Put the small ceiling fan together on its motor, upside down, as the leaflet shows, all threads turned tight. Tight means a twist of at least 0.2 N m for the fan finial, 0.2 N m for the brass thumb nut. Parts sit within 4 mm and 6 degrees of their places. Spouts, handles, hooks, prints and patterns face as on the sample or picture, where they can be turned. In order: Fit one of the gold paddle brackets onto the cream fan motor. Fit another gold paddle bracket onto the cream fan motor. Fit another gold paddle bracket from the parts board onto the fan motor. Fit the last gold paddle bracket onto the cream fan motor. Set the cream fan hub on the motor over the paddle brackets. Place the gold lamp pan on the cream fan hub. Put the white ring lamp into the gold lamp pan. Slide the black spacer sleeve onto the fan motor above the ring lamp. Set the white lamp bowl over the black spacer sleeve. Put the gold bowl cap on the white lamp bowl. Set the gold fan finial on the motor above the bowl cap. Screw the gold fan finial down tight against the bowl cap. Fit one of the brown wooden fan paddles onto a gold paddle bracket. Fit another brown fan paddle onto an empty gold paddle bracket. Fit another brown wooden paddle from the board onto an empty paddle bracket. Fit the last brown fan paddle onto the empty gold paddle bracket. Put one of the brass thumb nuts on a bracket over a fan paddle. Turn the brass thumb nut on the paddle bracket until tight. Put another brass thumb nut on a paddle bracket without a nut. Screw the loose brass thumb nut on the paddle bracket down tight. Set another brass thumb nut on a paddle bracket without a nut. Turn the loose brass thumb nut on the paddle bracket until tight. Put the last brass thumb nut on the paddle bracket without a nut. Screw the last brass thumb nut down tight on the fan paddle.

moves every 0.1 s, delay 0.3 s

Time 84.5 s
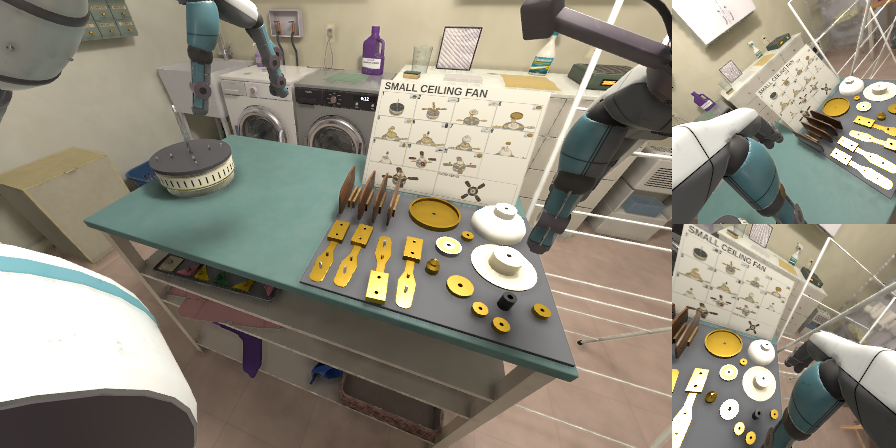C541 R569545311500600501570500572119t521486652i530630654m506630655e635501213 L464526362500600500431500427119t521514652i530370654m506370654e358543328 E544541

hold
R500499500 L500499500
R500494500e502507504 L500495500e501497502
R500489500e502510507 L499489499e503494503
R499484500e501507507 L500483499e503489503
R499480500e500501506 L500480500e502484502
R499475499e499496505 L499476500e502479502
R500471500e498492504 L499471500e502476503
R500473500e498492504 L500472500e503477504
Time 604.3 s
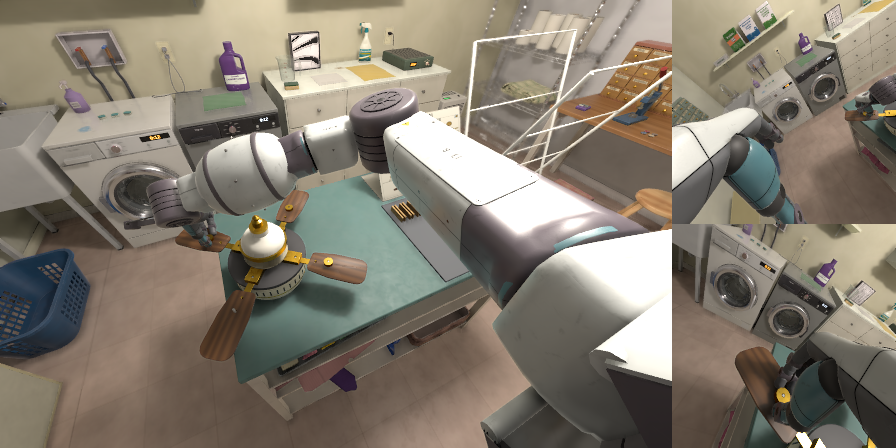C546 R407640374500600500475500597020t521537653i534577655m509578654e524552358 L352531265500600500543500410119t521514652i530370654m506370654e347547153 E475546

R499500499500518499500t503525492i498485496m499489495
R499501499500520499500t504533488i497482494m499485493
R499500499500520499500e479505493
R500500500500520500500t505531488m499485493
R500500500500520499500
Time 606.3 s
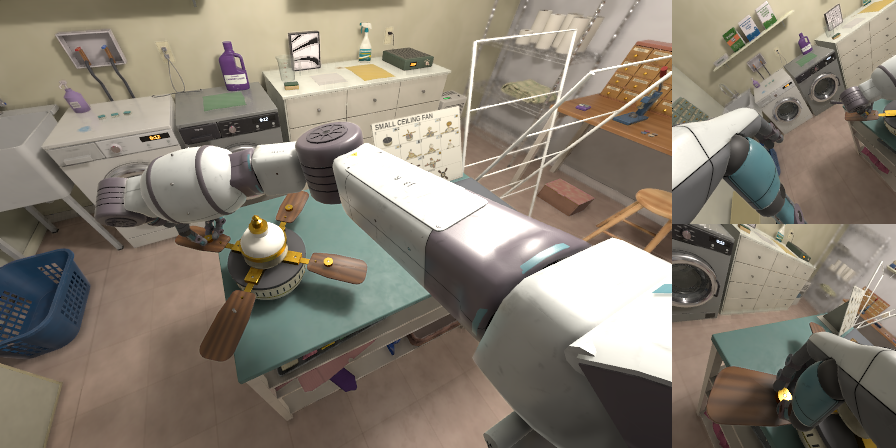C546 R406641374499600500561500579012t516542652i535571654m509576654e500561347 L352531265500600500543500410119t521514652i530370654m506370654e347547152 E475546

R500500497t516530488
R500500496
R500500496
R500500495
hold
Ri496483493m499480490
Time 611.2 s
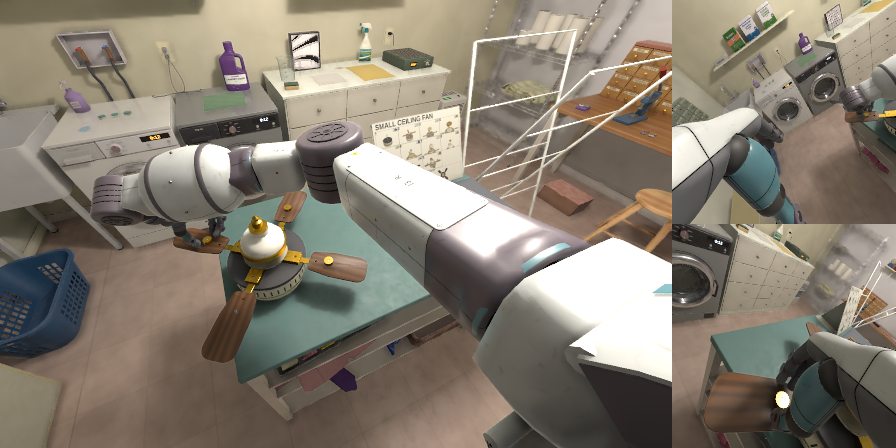C546 R406638374499600500562501578037t521529653i534586655m509587654e501561348 L352531265500600500543500410119t521514652i530370654m506370654e347547153 E475546

R539497527500491500500e545488520
R553498530500490500500e559489523
R562498529500491500500e568490522
R566500526499492500500e571492518
R567500524499493500500e573492513
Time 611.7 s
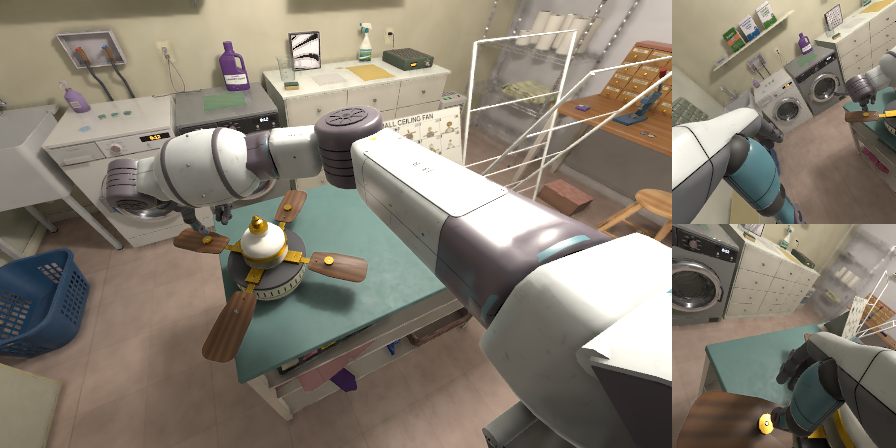C546 R415633381500600500555500583036t521530653i534586654m509587654e511556353 L352531265500600500543500410119t521514652i530370654m506370654e347547153 E475546

R568499522500493500500e573491508
R568501520500493500500e572492504
R569502519500494500500e571493500
R569502518499494500500e570493495
R570502517499494500500e570493491
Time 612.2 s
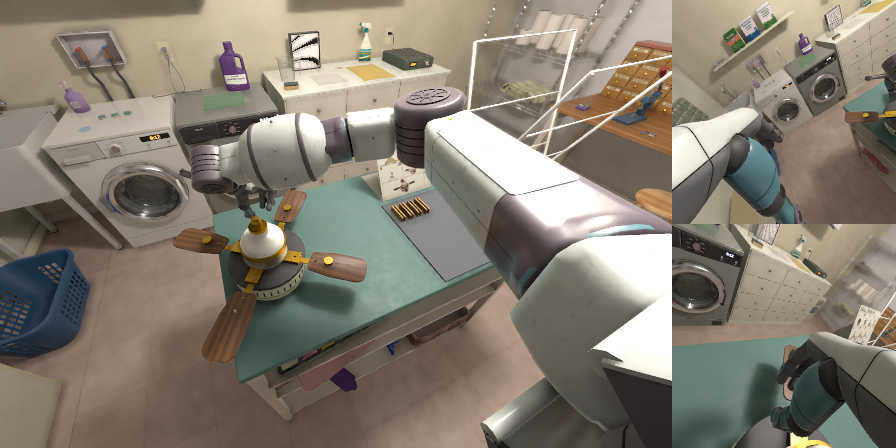C546 R447632394499600500542500591036t521530653i534586654m509587654e547551361 L352531265500600500543500410119t521514652i530370654m506370654e347547153 E475546

R570501516500494500500e570493486
R570503515500495499500e567495483
R569501515500495500500e565494479
R569502514500495500500e564495475
R570503512500495500500e562496471
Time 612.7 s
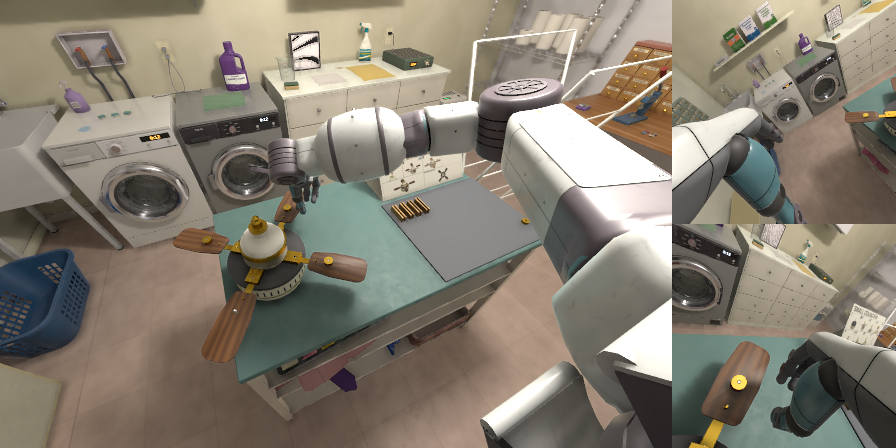C546 R482633403500600500532500595036t521530653i534586654m509587654e583548358 L352531265500600500543500410119t521514652i530370654m506370654e347547153 E475546

R570502512500495500500e559496468
R571503512500495500500e557496465
R571503511500495500500e554497463
R570502511500495500500e551496461
R570503510500495500500
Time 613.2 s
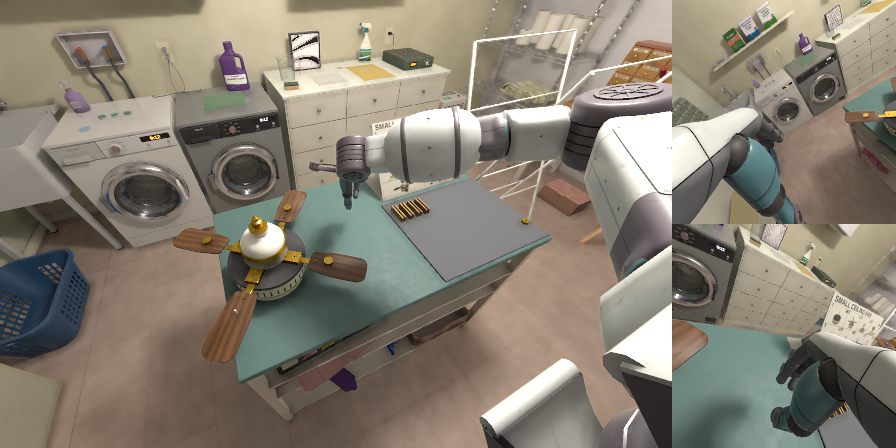C546 R518634409500600501523499597036t521530653i534586654m509587654e615545345 L352531265500600501543500410119t521514652i530370654m506370654e347547153 E475546

R570503509500495500500
R571504508500495500500
R571503508500495500500
R571504508500495500500
R571504507500495500500
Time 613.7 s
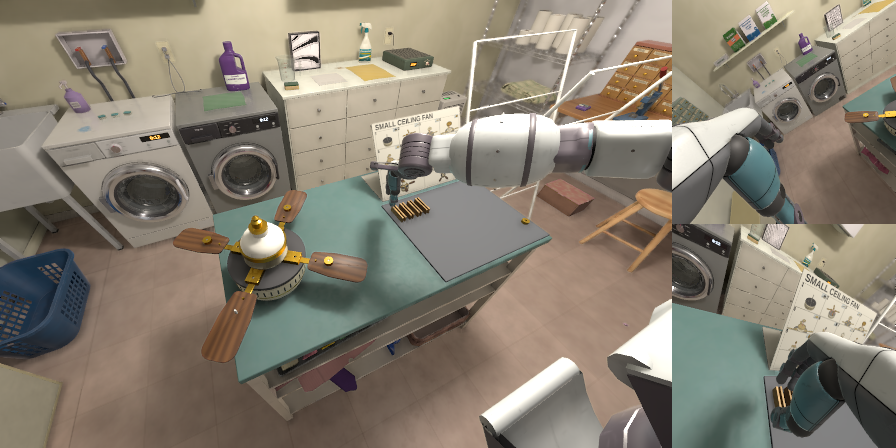C546 R554636414500600500514500599036t521530653i534586654m509587654e640544325 L352531265500600500543500410119t521514652i530370654m506370654e347547153 E475546

R571505506500495500500
R571504505500495500500
R571505504500495500500
R571505504501495500500
R571507503501494500500
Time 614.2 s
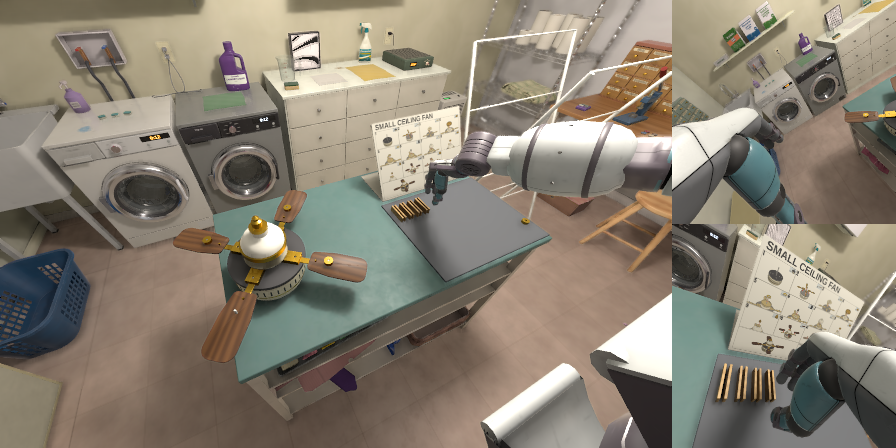C546 R590637418501600500504500600036t521530653i534586654m509587654e655544306 L352531265500600500543500410119t521514652i530370654m506370654e347547153 E475546

R571506502500494500500e509500480
R571507501500494500500e507501484
R570508499500494500500e506502487 Le500501501
R571508498501494500500e504500492
R570510496500493500500e501501496
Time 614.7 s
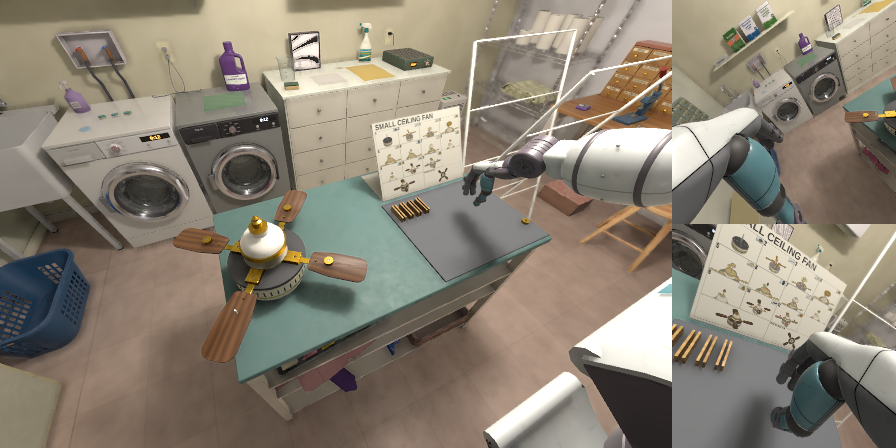C546 R626640419501600500495500600036t521530653i534586654m509587654e662542293 L352531265500600500543500410119t521514652i530370654m506370654e347547153 E475546

R568515492500492499500e499503500
R560517490500491499500e498505504
R550518489500492500500
R534521490500494500500
R519521492
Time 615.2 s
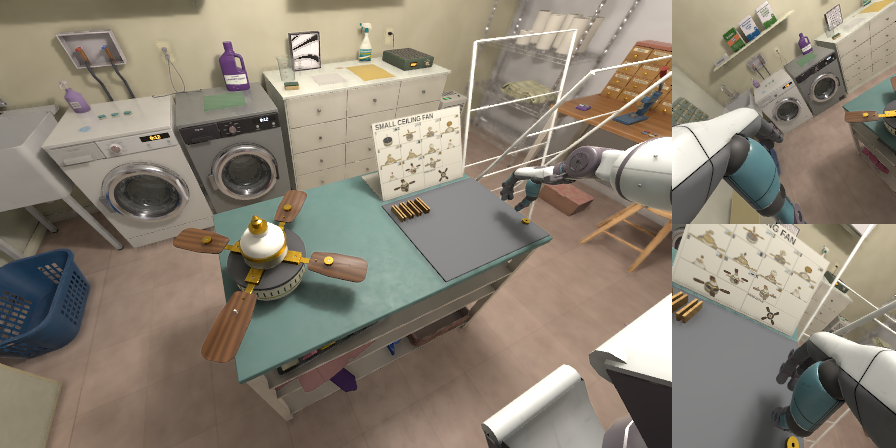C546 R662645416501600500483500599036t521530653i534586654m509587654e664543290 L353531265500600500543500410119t521514652i530370654m506370654e347547153 E475546

R507519495500498499500
R502515498
R500508501
R500503500
hold
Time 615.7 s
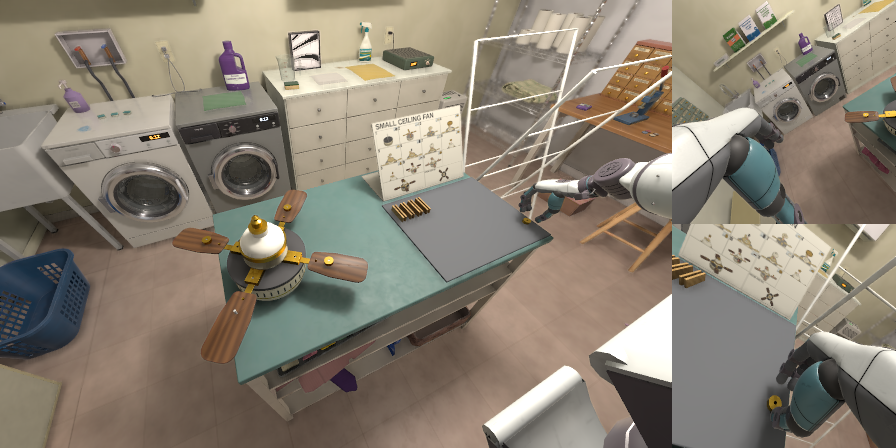C546 R678655411501600500474500597036t521530653i534586654m509587654e662545293 L353530264500600500543500410119t521514652i530370654m506370654e347547153 E475546

hold
hold
hold
R499501500
hold
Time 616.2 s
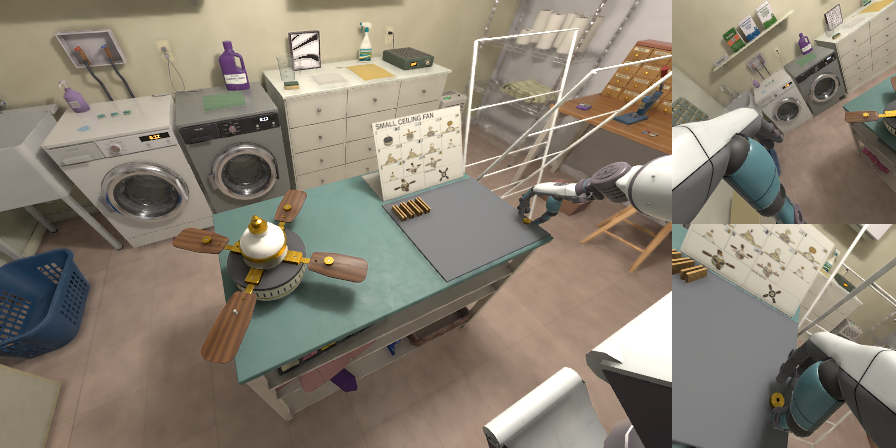C546 R678657411501600500474500597036t521530653i534586654m509587654e661545295 L353530264500600500543500410119t521514652i530370654m506370654e347547153 E475546

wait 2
R500501500
R500503501
R500505501501501500500
R500506501
R500506500
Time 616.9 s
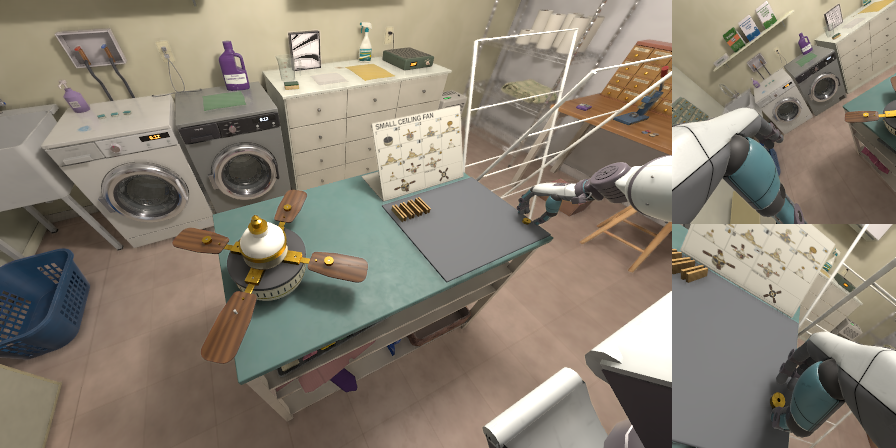C546 R678657411501600500474500596036t521530653i534586654m509587654e661545295 L353530264500600500543500410119t521514652i530370654m506370654e347547153 E475546

R500506500
R500507500
R500507500
R500506500
R501504500
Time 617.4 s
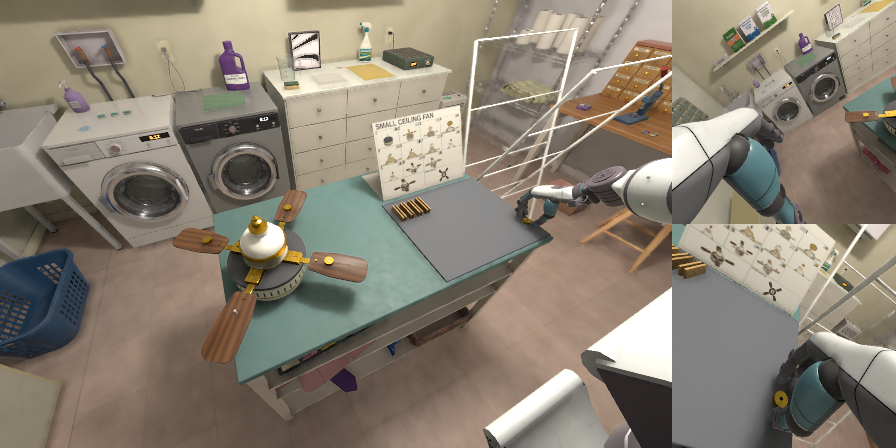C546 R678660412501600501475500597036t521530653i534586654m509587654e661545296 L353530264500600500543500410119t521514652i530370654m506370654e347547153 E475546

R500503500500500501500
R500503500
hold
R500500500t501500500
hold
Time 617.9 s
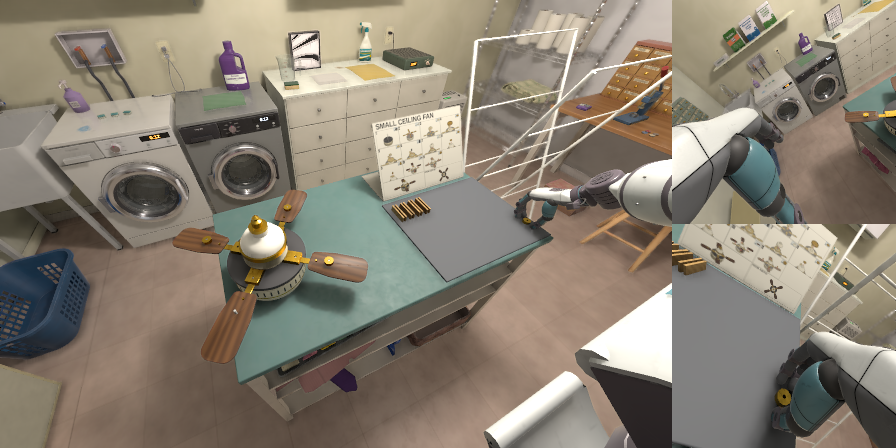C546 R678662412501600501475499597036t521530653i534586654m509587654e660546298 L353530264500600500543500410119t521514652i530370654m506370654e347547153 E475546

hold
hold
hold
hold
Rt500501500i500498500m500499500
Rt500504500i500496500m500496500
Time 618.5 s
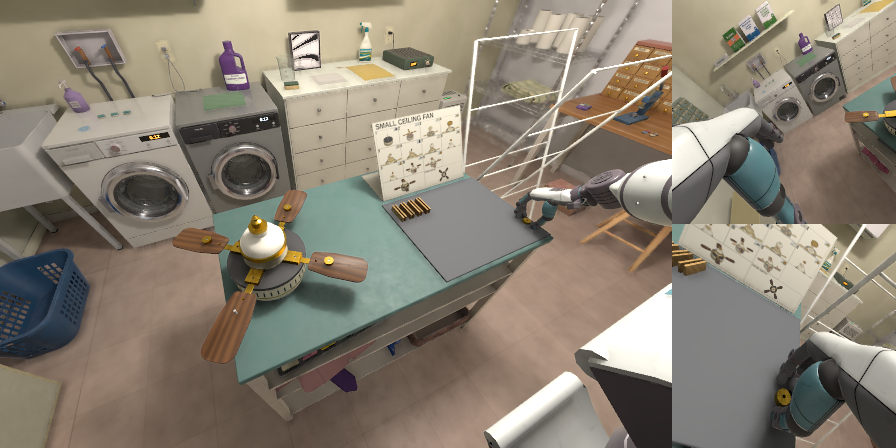C546 R678662412501600501475500597036t522530653i534586654m509587654e660546298 L353530264500600500543500410119t521514652i530370654m506370654e347547153 E475546

R500501500i500496500
Rt500504500i500496500m500496500
Rt500504500i500496500m500496500
Rt500504500i500496500m500496500
Rt500504500i500495500m500496500
Rt500504500i500495500m500496500
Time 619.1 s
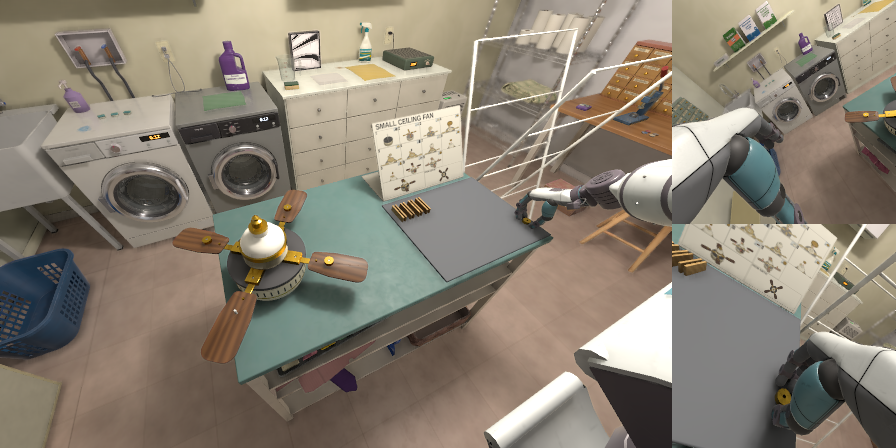C546 R678662412501600501475500597028t522533653i534581654m509582654e660546298 L353530264500600500543500410119t521514652i530370654m506370654e347547153 E475546

Rt500505500i500495500m500496500
Rt500505500i500495500m500496500
Rt499500500i500495500m500501500
Rt500503499i499499500m500499500
Rt500507498i499499499m500497499
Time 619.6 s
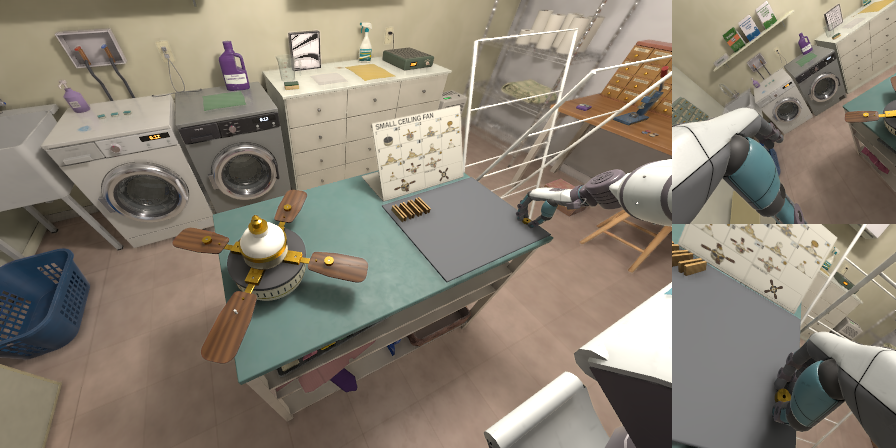C546 R678662412501600500475500597018t522537654i534575655m509577654e660546298 L353530264500600500543500410119t521514652i530370654m506370654e347547153 E475546

Rt501511497i499498498m500495498
R500500500i499496498
R500498500m500495498
R500494500
R500487500
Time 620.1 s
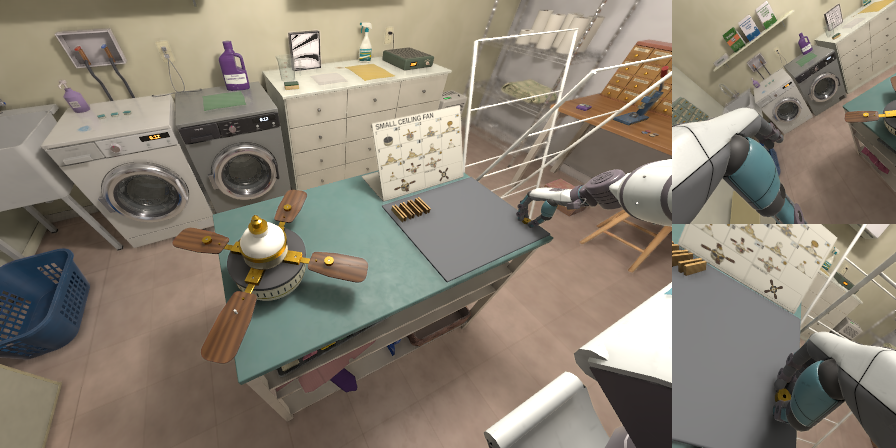C546 R678662412501600501475500597016t521539653i534574654m509576654e660546298 L353530264500600500543500410119t521514652i530370654m506370654e347547153 E475546

R500483500
R501483500
R500488500
R500494500
hold
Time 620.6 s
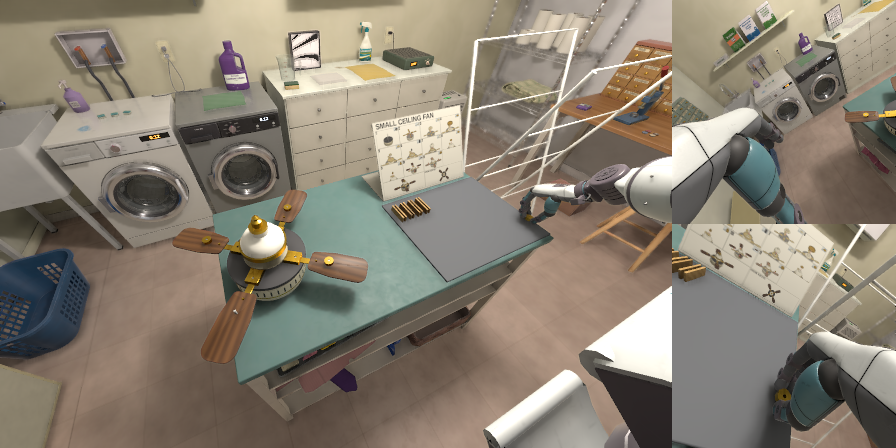C546 R678657412501600501475499597016t522539653i533574654m509576654e661545295 L353530264500600500543500410119t521514652i530370654m506370654e347547153 E475546

hold
hold
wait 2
R499495499500499500500
R496491498500497499500
R490488496500491499500
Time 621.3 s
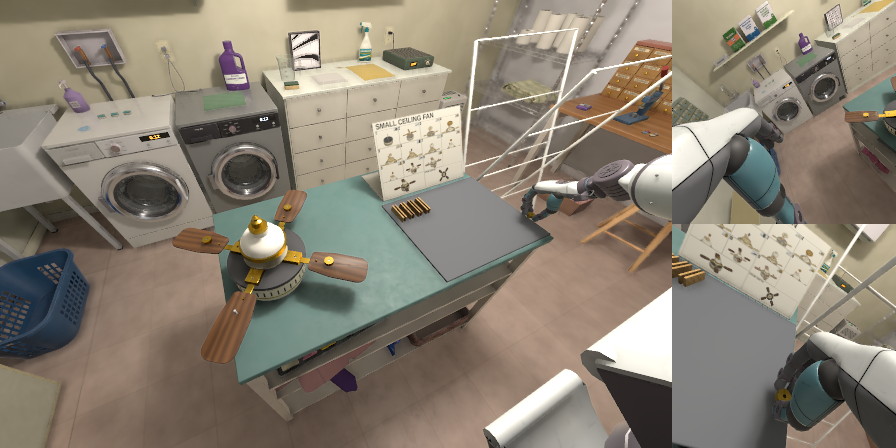C546 R678655412501600501475499597016t522539653i533574654m509576654e662544294 L353530264500600500543500410119t521514652i530370654m506370654e347547153 E475546

R480487493500485500500
R465487486500478501500
R451487480500474500500
R440487476500473500500
R436488473500475501500
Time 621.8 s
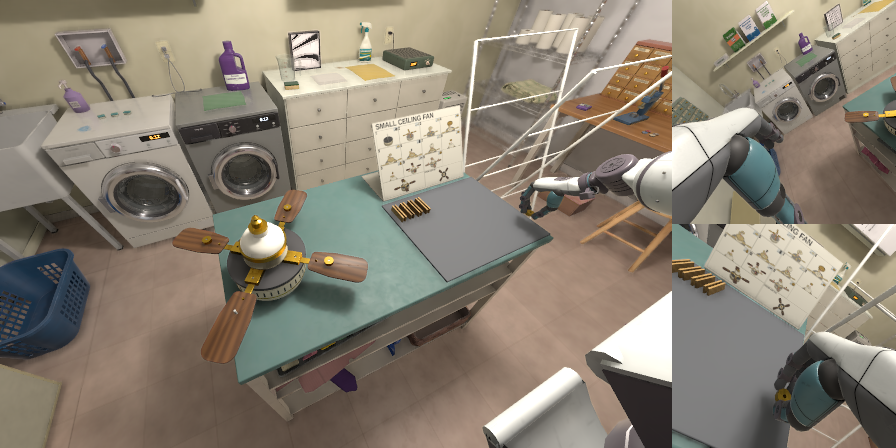C546 R672650410501600501460500592016t522539653i533574654m509576654e663544291 L353530264500600500543500410119t521514652i530370654m506370654e347547153 E475546

R434490472499477501500e506501485
R434491472499479501500
R433491474499480501500
R434493473499480501500
R433493472499481501500
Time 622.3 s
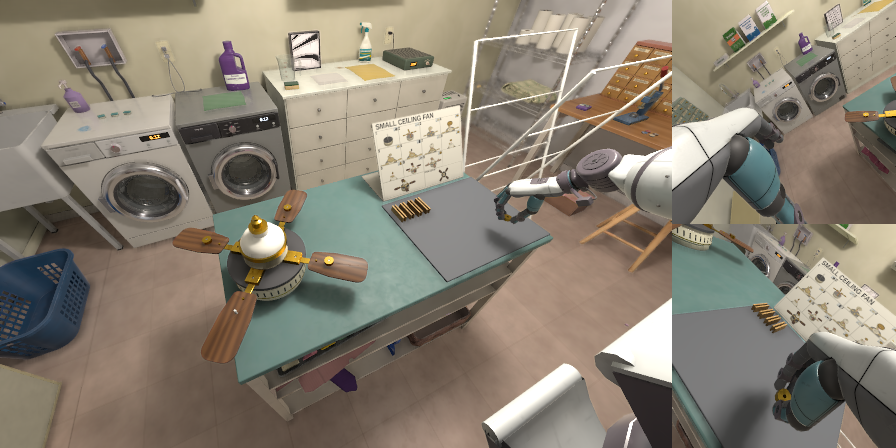C546 R642644397501600502425500567016t522539653i533574654m509576654e667542282 L353530264500600500543500410119t521514652i530370654m506370654e347547153 E475546

R433493472500482501500
R433493473500482501500
R433494473499482501500e497503510
R433494473499483501500
R434494473499483501500
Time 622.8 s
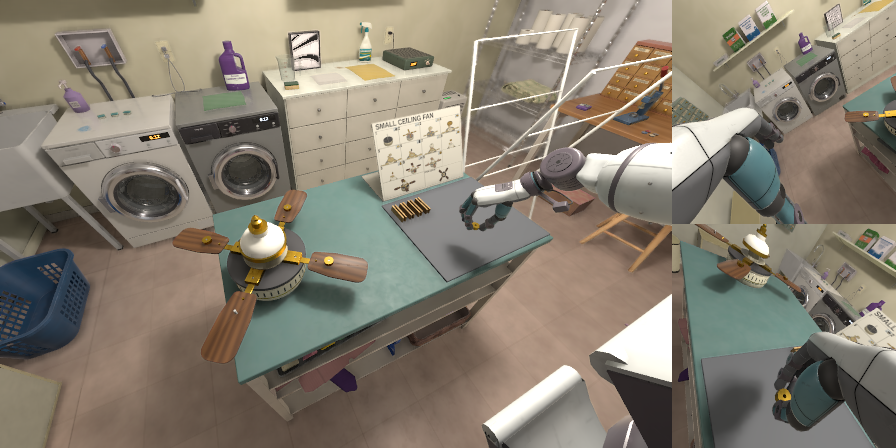C546 R609640384501600503408500539016t522539653i533574654m509576654e668541280 L353530264500600500543500410119t521514652i530370654m506370654e347547153 E475546

R434494472499483501500
R434494472500483501500
R433494473500484500500
R434495473499484500500
R434495473499484501500
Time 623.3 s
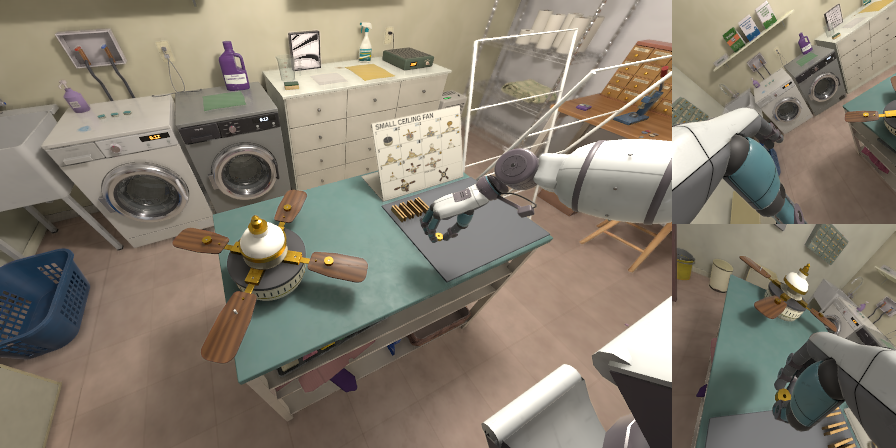C546 R575637371500600502400500510016t522539653i533574654m509576654e665542287 L353530264500600500543500410119t521514652i530370654m506370654e347547153 E475546

R435495473500483501500
R434495473500483501500
R434494473500484501500e468503546
R434495473500484501500e462501549
R434494473500483501500e456502550
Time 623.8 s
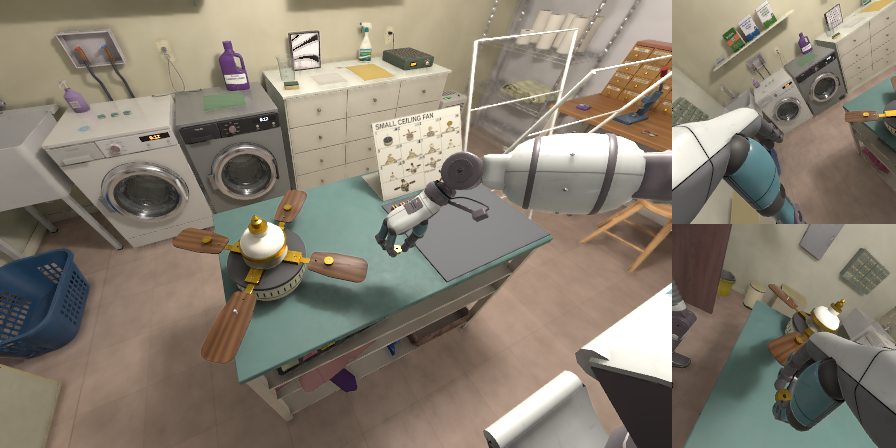C546 R541635357499600503402500481016t522539653i533574654m509576654e656544305 L353530264500600500543500410119t521514652i530370654m506370654e347547153 E475546

R435495473500483500500e451503550
R435496472500482501500e446503549
R435497472500482501500e441504547
R434495473499482501500e435504545
R434496473500481500500e429504542
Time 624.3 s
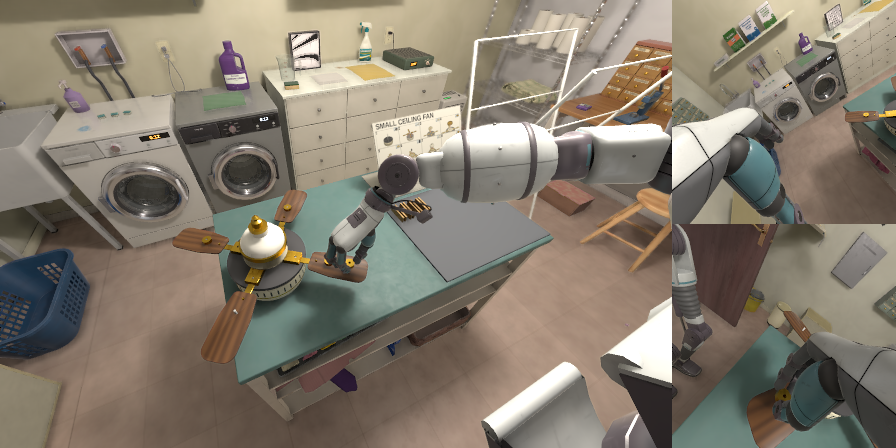C546 R508632343499600503412500453016t522539653i533574654m509576654e636545329 L353530264500600500543500410119t521514652i530370654m506370654e347546152 E475546

R435497473500480501500e425506537
R434496473500479501500e421506532
R435498473500477501500e417507527
R437498473500475501500e414508521
R441498476500474501500e417509514
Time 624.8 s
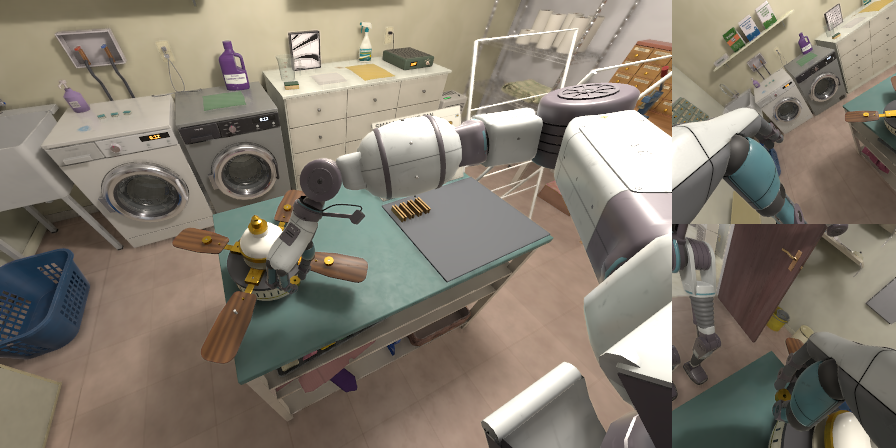C546 R474630330497600501433499426016t522539653i533574654m509576654e602547352 L353530264500600500543500410119t521514652i530370654m506370654e347546153 E475546

R454500481500475501500e430509507
R468502487500479501500
R483505493500486501500
R493509496500493500500
R499510500
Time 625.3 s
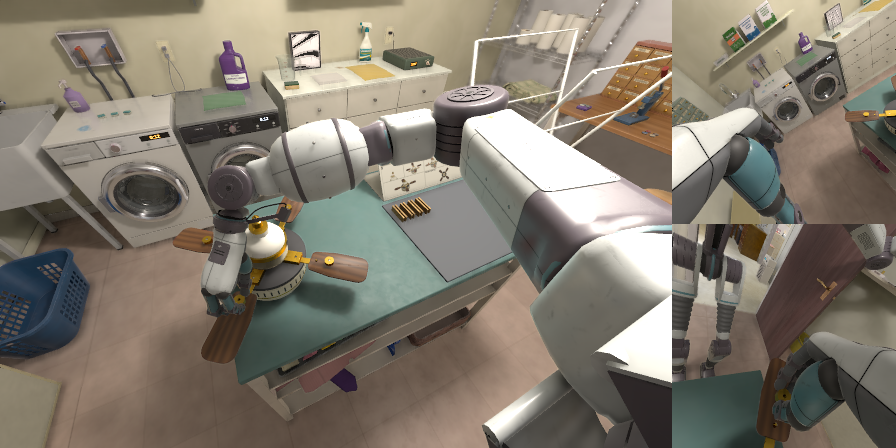C546 R446630318497600500470499405016t522539653i533574654m509576654e561551361 L353530264500600500543500410119t521514652i530370654m506370654e347546153 E475546

R500511500
hold
R500503500
hold
Ri500496499m499494497
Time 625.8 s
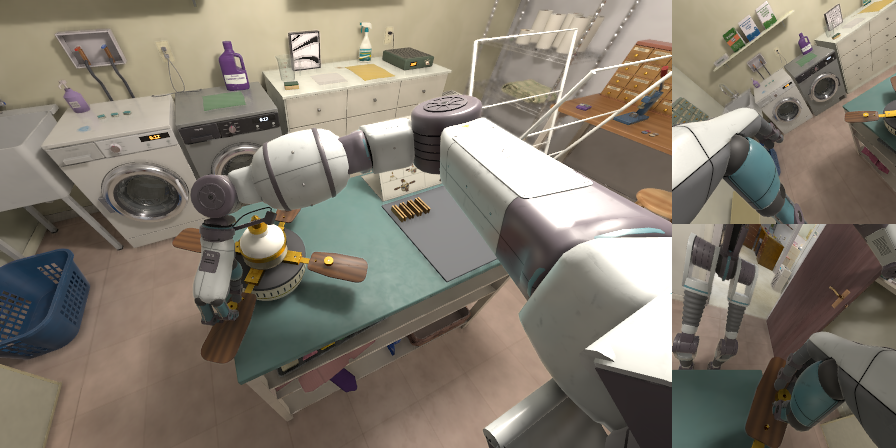C546 R443634317497600499479499402016t522539653i533574654m509576654e552555361 L353530264500600500543500410119t521514652i530370654m506370654e347547153 E475546

hold
hold
hold
hold
R501499500
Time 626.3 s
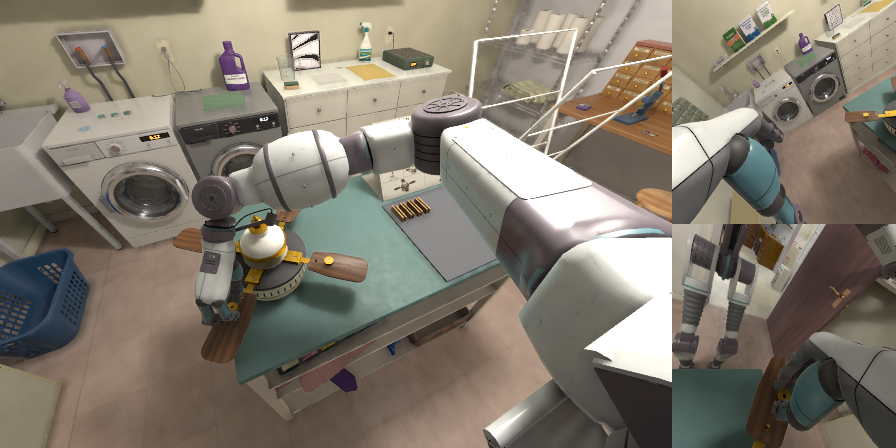C546 R443635317496600499479499402015t522539653i534573654m508575654e552555361 L353530264500600500543500410119t521514652i530370654m506370654e347547153 E475546

hold
hold
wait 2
R499502501500500499500
R498503501501500498500
R498504500501500498500m500495499
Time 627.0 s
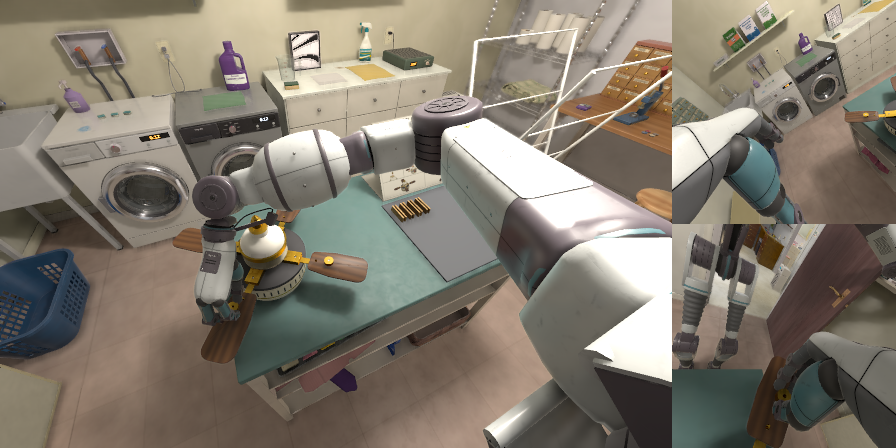C546 R443635317496600499479499402015t522539653i534573654m508575654e552555361 L353530264500600500543500410119t521514652i530370654m506370654e347547153 E475546

R499504500
R500505500
R501505500e498500500
R500505500e497499500
R500505500
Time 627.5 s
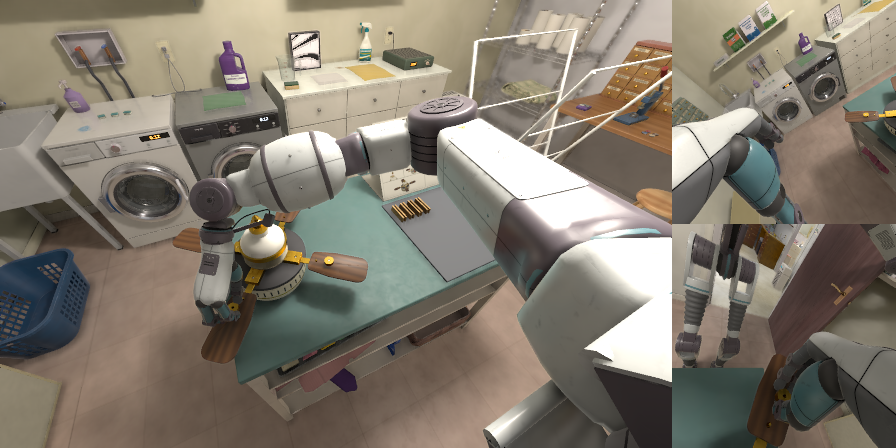C546 R443637317499600500479500402015t522539653i534573654m508576654e550555361 L353530264500600500543500410119t521514652i530370654m506370654e347547153 E475546

R500505500
R500504500
hold
hold
R500500500500505500500t501515496i498493498m500492496
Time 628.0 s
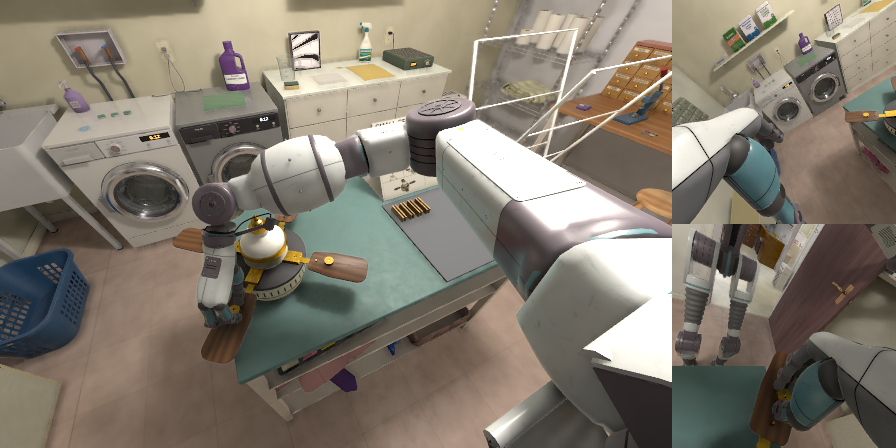C546 R443639317499600500479500402015t522539653i534573654m508576654e550556361 L353530264500600500543500410119t521514652i530370654m506370654e347547153 E475546

R500500500500511500500t502524492i498489496m500488494
R500500500500522500500t502525492i498489496e520495501
R500500500500532500500i498489496
R501500499500536500500e529486501
R501500499500535501500
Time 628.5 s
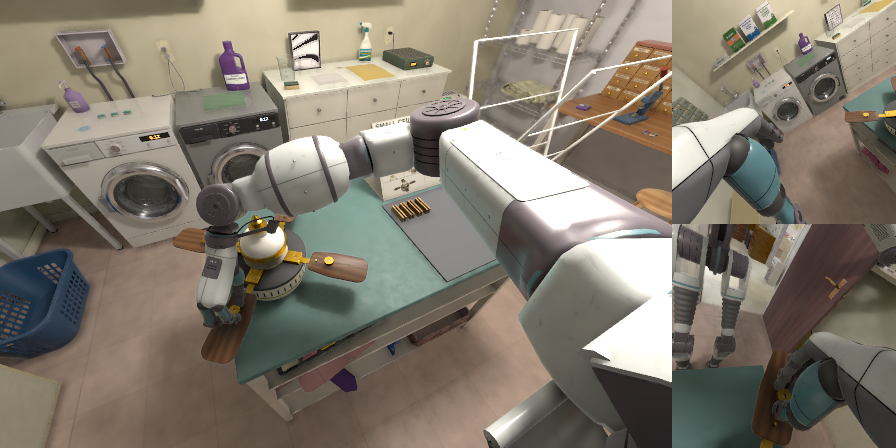C546 R443639317499600500469500405013t522540653i534573654m508575654e552556361 L353530264500600500543500410119t521514652i530370654m506370654e347547153 E475546

R500501500500534501500
R500501500500533501500e514479500
R500500499500531501500e514491499
R500500498500529501500e519518496
R500501499500530500500e523543493
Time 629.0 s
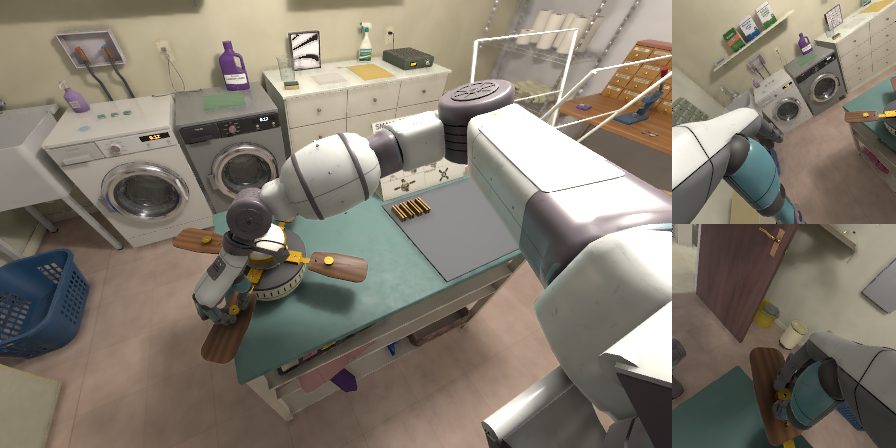C546 R443639317500600501421500439013t521540653i534573654m509575654e563549361 L353530264500600500543500410119t521514652i530370654m506370654e347547153 E475546

R500501499500532500500
R500500499500534501500
R499500499501536501500
R499501499501542500500
R499500500501547500500e482543491
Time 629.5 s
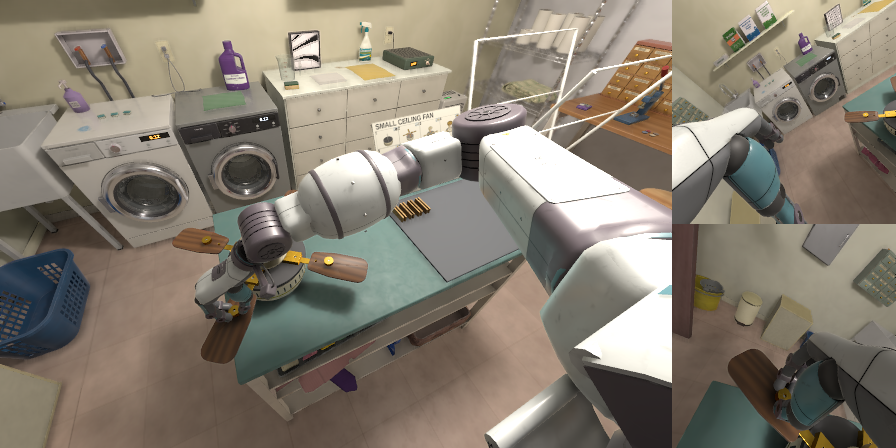C546 R442639316500600500401500489013t521540653i534572654m509575654e572558359 L353530264500600500543500410119t521514652i530370654m506370654e346547152 E475546

R498500500501551500500
R498500500501554500500e455541491
R499500500501554500500e445531492
R499500500501552499500e442527490
R499500500501543498500
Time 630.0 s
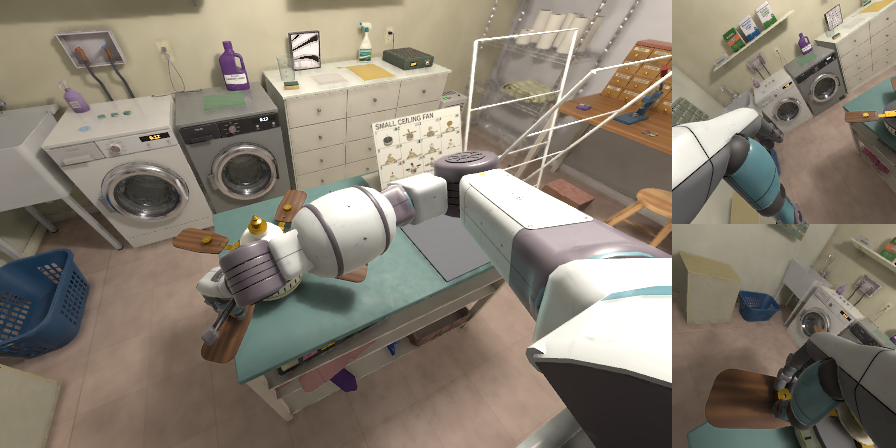C546 R442639316499600500422500562013t521540653i534572654m509575654e567578355 L353530264500600500543500410119t521514652i530370654m506370654e346547153 E475546

R499500500501532498500e461522487
R499500500501525498500t504524491e467503496
R499500500501522498500e464471509
R499500500501521498500e461449516
R499500501500525498500e457439515
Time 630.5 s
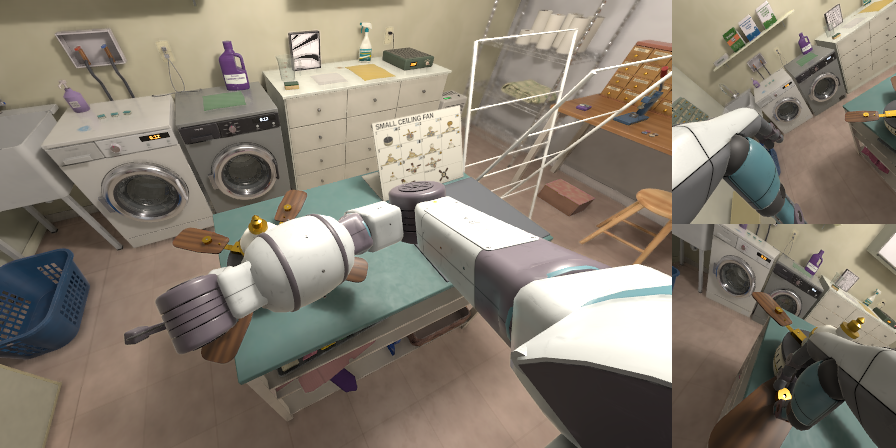C546 R442639316499600500484500599013t521540653i534572654m509575654e546593349 L353530264500600500543500410119t521514652i530370654m506370654e347547153 E475546

R500500501500532498500e453440509
R500500501500531498500e459452503
R500500501500523498500e472471500
R500500501499514499500e485486499
hold
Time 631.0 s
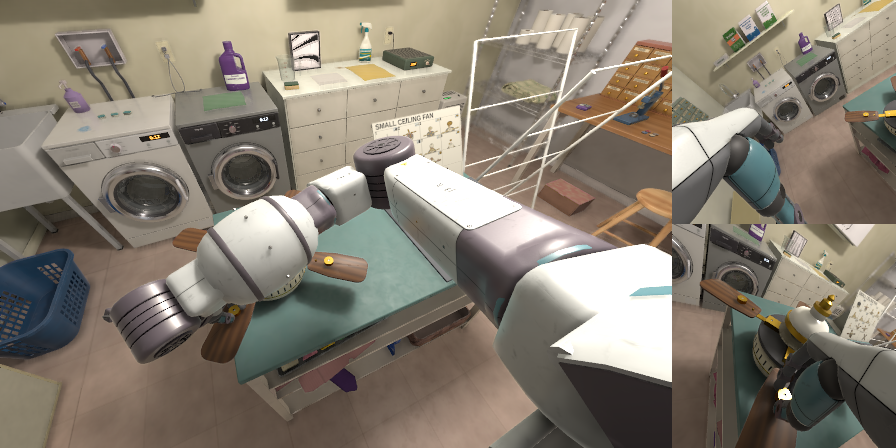C546 R442639317499600501530500595013t521540653i534572654m509575654e526571355 L353530264500600500543500410119t521514652i530370654m506370654e347547153 E475546

hold
hold
hold
R501500500t504518494i498492497m500491496e498494501
R502500500499499499500t501506499i499497499m500497499e497489501
R501500500499497499500t500499500i500501500m500501500e496485501
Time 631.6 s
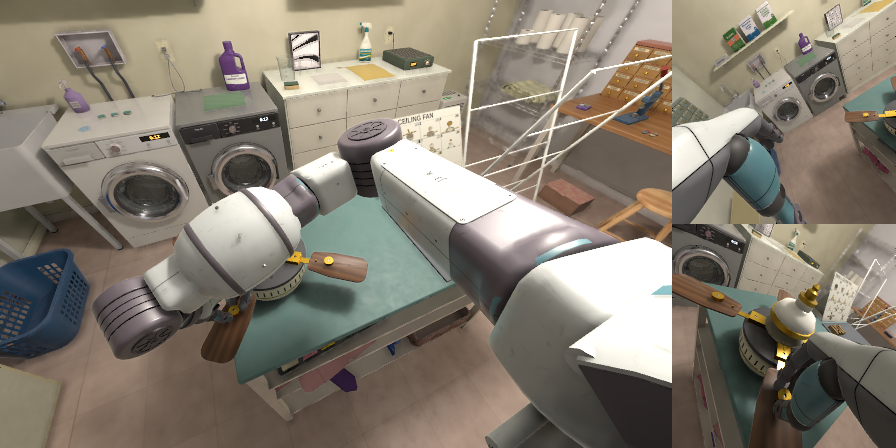C546 R441639317499600500545500589013t521540653i534572654m508575654e519563355 L353530264500600500543500410119t521514652i530370654m506370654e347547153 E475546

R501500499500496499500e496484501
R501500499500493499500t499500500i500501500m500501500e499486502
R501499499500487499500t499500500m500501500
R501499500500477500500t499498500i500502500m500503500
R501498500500466500500t500494499i499507499m500507500e518473508
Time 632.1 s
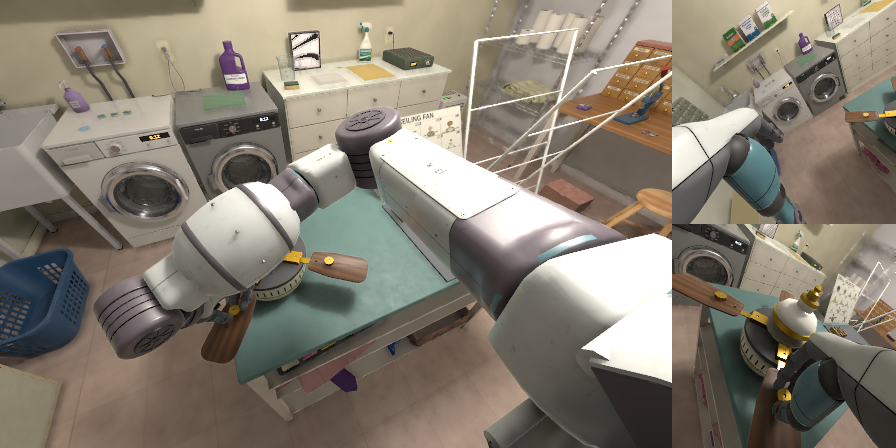C546 R442639317499600500543500590016t522538653i534574654m508576654e518558355 L353530264500600500543500410119t521514652i530370654m506370654e347547153 E475546

R501498500499455500500i499508499m500508500
R501498500499447500500t500496500i499506500m500504501
R502500501499444501500t500499501
R502499501499443501500i500500501e556470509
R501499501499443501500m501499500e554467506
